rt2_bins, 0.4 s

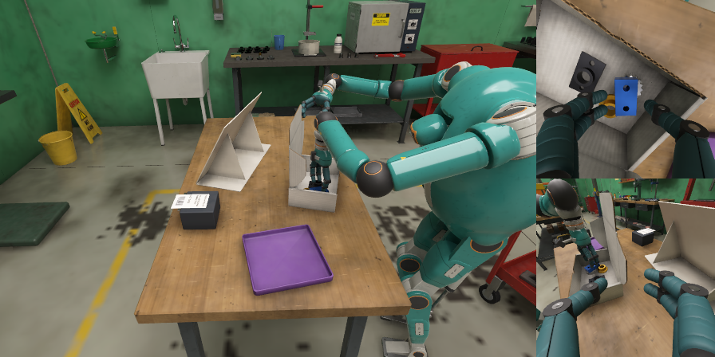R 550 -244 1012, 29 89 -36, 95 -31 0, 50, tips 0 -34 146, 12 33 146, -12 33 147. L 471 57 869, 0 0 -100, -47 88 0, 50, tips 0 34 145, 12 -33 146, -12 -33 147. Base. Camera 415 1014 1495, 21 -81 -54, -97 -24 -2

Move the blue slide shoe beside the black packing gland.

0 128 128 128 128 128 128 154 128 128 128 128 128 128 128 128 128 128 127 109 129 129 129 154 128 128 128 128 128 128 128 128 128 128 128 128
